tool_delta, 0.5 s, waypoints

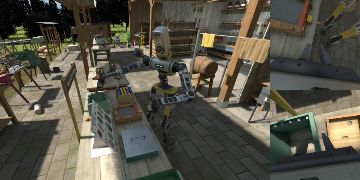R -468 728 1385, -47 87 -15, -29 1 96, 46. L 141 753 1013, -15 82 56, 97 0 26, 32. Base. Camera 901, -1 46 89, 100 1 0

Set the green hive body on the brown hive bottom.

R484500540499501500500 L500500500500500500500
